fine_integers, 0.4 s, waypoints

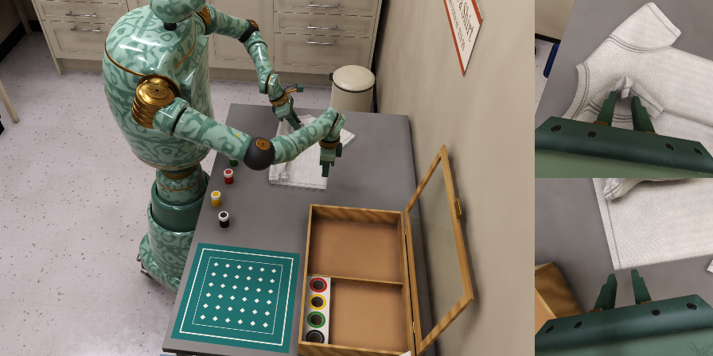R 544 -81 73, -1 0 -100, 0 100 0, 26. L 429 201 28, 50 1 -87, 1 -100 0, 27. Base. Camera 498 -1273 1261, -9 69 -72, 99 11 -1
54439,-8060,7303,48,-31303,-42,2624,42883,20052,2813,-30310,-225,-8125,2726,0,0,0

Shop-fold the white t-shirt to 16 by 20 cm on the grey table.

54444,-8065,7285,45,-31299,-40,2624,42977,19867,2806,-30312,-213,-8117,979,-4,3,-1
